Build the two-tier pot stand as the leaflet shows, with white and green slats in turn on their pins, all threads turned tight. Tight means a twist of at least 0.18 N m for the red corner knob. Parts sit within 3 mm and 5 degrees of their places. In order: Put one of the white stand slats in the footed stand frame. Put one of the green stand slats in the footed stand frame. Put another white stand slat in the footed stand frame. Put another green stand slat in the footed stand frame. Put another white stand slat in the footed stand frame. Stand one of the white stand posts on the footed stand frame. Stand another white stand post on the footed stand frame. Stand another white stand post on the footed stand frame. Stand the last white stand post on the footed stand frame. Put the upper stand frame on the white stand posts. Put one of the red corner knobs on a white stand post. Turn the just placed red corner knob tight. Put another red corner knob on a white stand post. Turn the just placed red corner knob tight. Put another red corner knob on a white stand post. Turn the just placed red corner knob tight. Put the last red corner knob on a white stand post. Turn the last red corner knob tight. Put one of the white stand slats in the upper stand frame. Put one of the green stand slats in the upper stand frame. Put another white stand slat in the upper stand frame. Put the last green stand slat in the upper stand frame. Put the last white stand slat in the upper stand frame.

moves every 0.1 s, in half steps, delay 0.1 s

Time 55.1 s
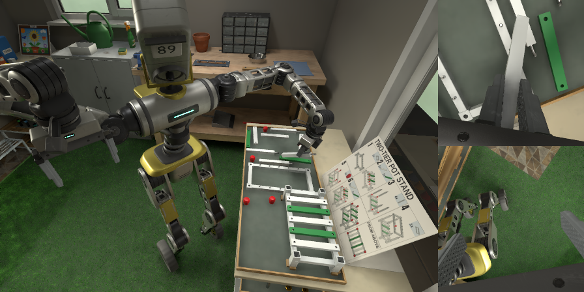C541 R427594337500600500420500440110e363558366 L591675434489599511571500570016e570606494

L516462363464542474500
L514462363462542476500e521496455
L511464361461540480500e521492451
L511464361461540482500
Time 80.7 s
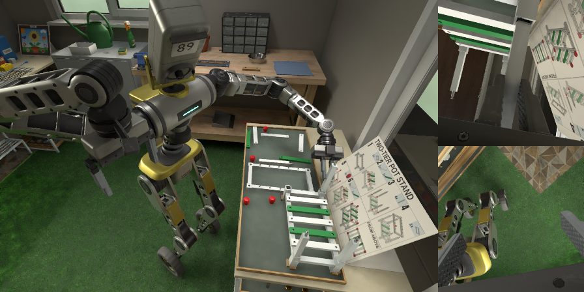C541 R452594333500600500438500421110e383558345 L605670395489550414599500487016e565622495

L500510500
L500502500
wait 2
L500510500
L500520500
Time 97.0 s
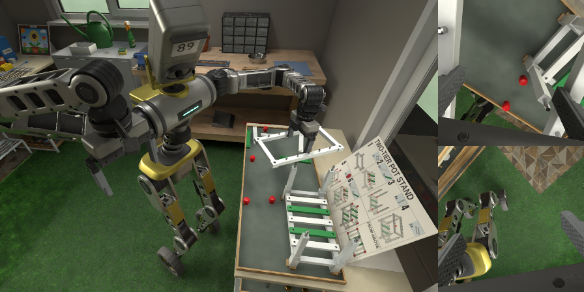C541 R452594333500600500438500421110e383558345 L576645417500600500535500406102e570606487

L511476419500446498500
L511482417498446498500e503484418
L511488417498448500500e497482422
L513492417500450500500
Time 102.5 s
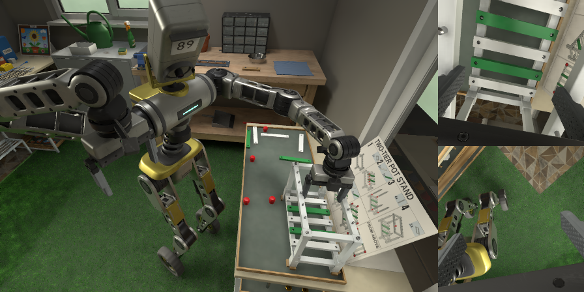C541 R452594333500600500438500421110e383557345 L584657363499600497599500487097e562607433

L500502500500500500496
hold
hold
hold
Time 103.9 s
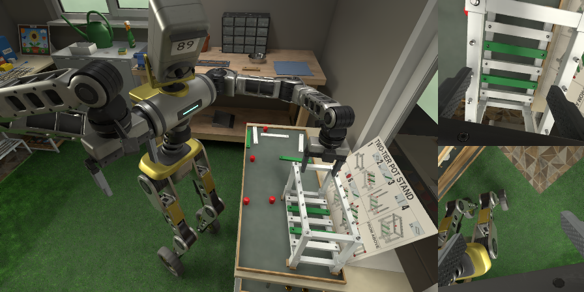C541 R452594333500600500438500421110e383558345 L582642383500600498598499479073e569603450

L486524633502518502478
L486530631502520502500
L486536631502520502500
L486538629502522502500
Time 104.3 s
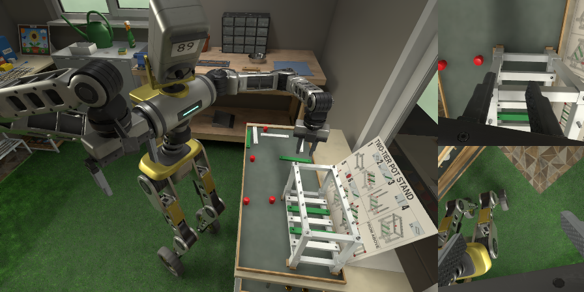C541 R452594333500600500438500421110e383558345 L579648411500600498594499466036e571606479

L486540629502522502500
L486542627502522502500
L488544627502522500500
L488546627500522500500
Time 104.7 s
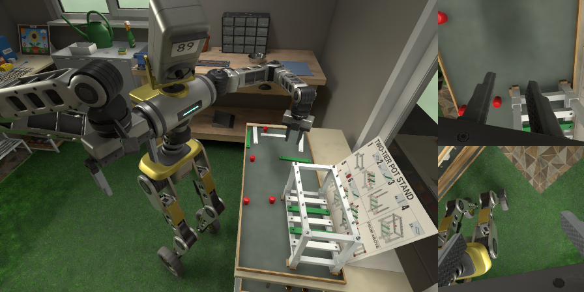C541 R452594333500600500438500421110e383558345 L576656438499600499587500452036e562608506

L488546625500522500500
L486546625502522500500
L486548623502522500500
L488550623502520500500e410470560
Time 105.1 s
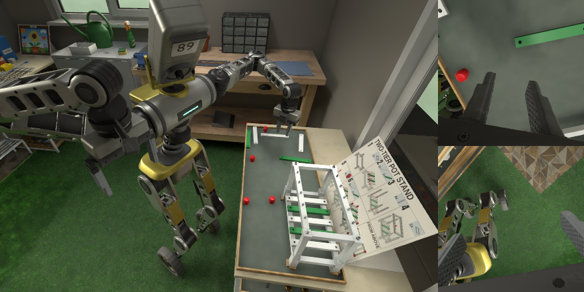C541 R452594333500600500438500421110e383558345 L574667466500600499578500438036e544603528

L488552623502520500500
L487552621500518500500
L488554623500518500500
L487556621500516500500
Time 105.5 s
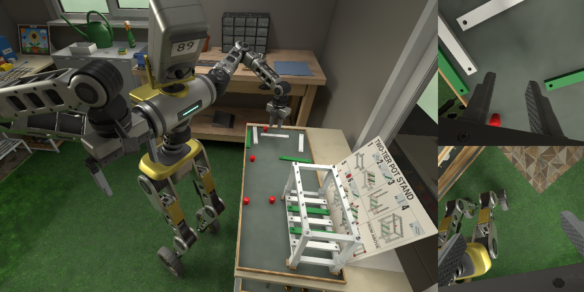C541 R452594333500600500438500421110e383558345 L571678492500600499569500427036e525596539

L487558619502514500500
L489558611502510500500
L491552587500506500500e484502505
L494542561e496508502
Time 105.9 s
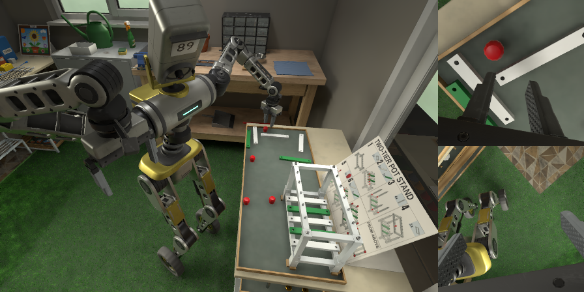C541 R452594333500600500438500421110e383558345 L569691517499600500562500422036e517592541

L498524530e502504500
Le502502500
hold
hold
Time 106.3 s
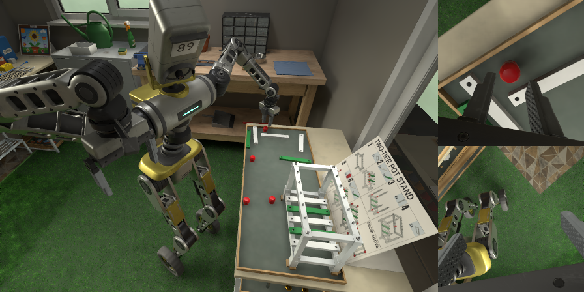C541 R452594333500600500438500421110e383558345 L568695522500600500561500421036e516593541

L500520500
L500538500
L500544500
L500540500
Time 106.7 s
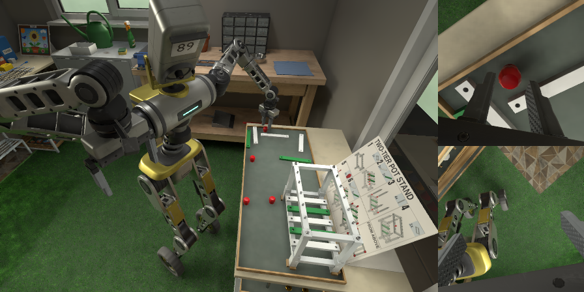C541 R452594333500600500438500421110e383558345 L568700522499600500562500421036e519595541

L500524500500502498500
hold
hold
hold
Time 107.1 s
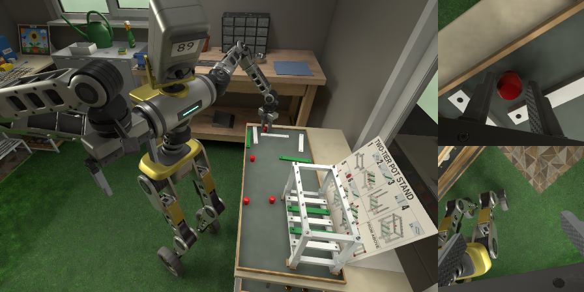C541 R452594333500600500438500421110e383558345 L568705522500600500561500421036e522596540

L500500500500500500464
hold
hold
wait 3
L502480498500498500500
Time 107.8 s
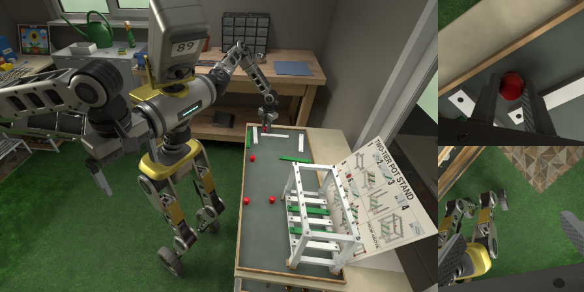C541 R452594333500600500438500421110e383558345 L568705522500600500561500421026e522596540

L503460490500492500500
L512446461500472500500e482492505
L522438429500450500500e498500500
L528438406500432500500e518506495
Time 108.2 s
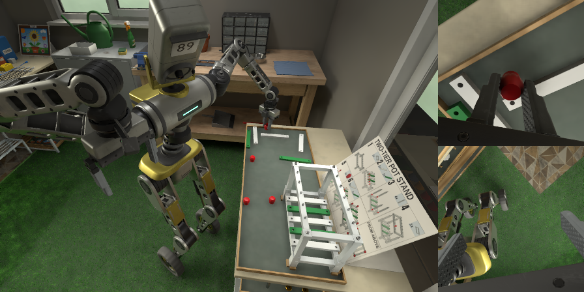C541 R452594333500600500438500421110e383558345 L569697519500600500568499427026e519594541

L528442400500418502500e530514492
L530444400500410500500
L528450402500408500500
L528454406500406500500
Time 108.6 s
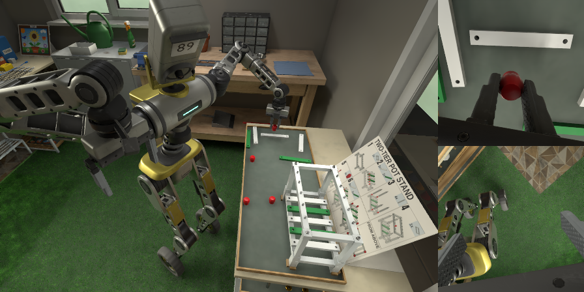C541 R452594333500600500438500421110e383558345 L575684498500600500597500476026e525597539

L527456410498406500500
L525458414498406500500
L525460418500406500500
L525462418500406500500
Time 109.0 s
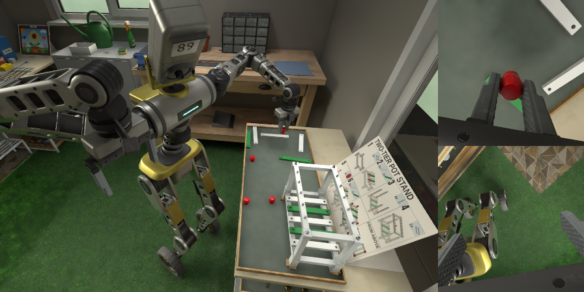C541 R452594333500600500438500421110e383558345 L581674479500600500590500544026e537601533

L525464418500406500500
L523464420500406500500
L523464420498406500500
L525464418498408500500e554508441
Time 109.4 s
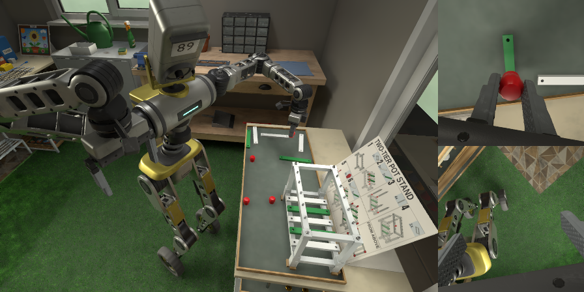C541 R452594333500600500438500421110e383558345 L586666461500600501541499591026e550605523

L525464416500408500500e554500433
L525462414500406498500
L525462412500406498500
L528460408500406500500
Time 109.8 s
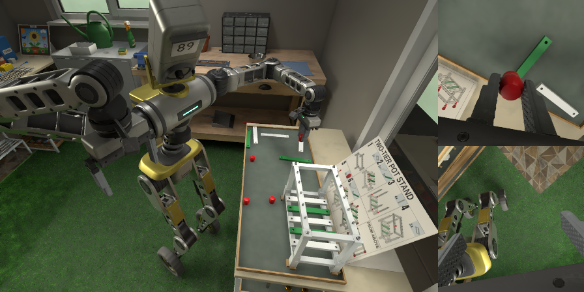C541 R452594333500600500438500421110e383558345 L591658443500600500473500596026e561606508

L530460402500408500500
L532458396500410498500
L531458390500412498500
Re500500500 L533460388500422498500e517474381
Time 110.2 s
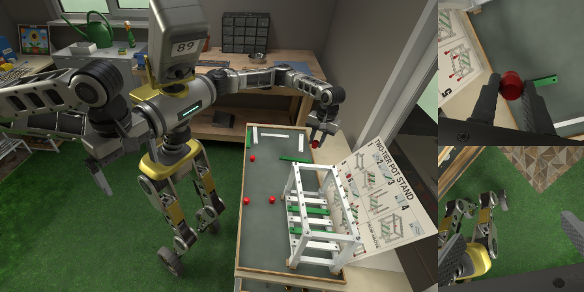C541 R452594333500600500438500421110e383558345 L598649422499600500418499557026e570606487

L531466392500436498500
L527478414498462498500
L518492441498484498500
L510500471
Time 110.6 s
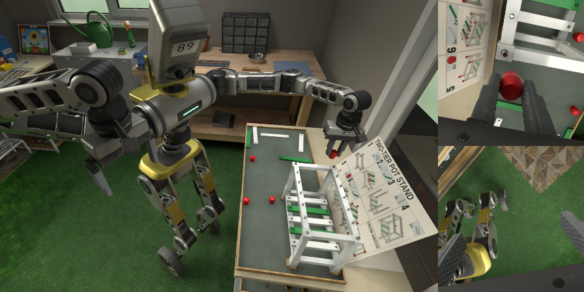C541 R452594333500600500438500421110e383558345 L604642399499600500401499514026e571601462

hold
hold
hold
L500500500
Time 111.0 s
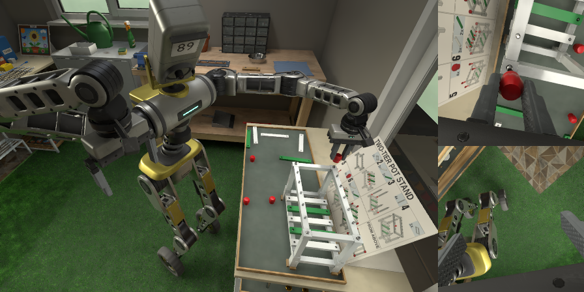C541 R452594333500600500438500421110e383558345 L605642396500600500401500513026e571601458

hold
L502508500
L502522498
L502532498
L502532500
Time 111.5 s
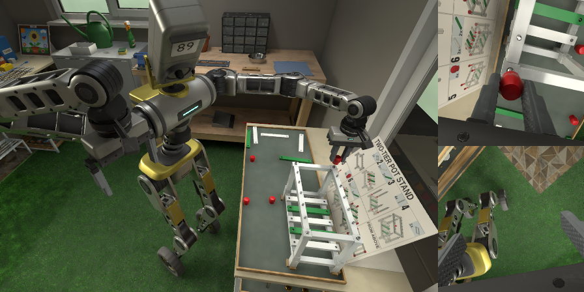C541 R452594333500600500438500421110e383558345 L605645395500600500401500513026e571602458

L500524500
L500512500
hold
hold
L500504500500512500500
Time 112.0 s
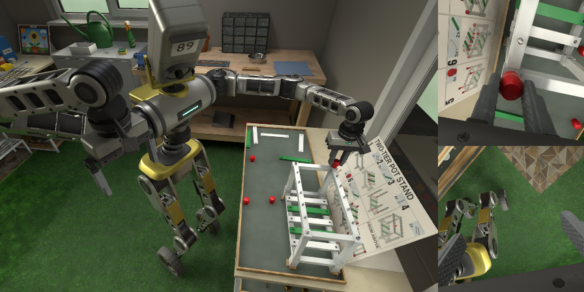C541 R452594333500600500438500421110e383558345 L605649396500600500401500513026e571604458

L500504500500530500500
L500504500500562500500
L500504500500594500500e502496502
L500504500500608500500
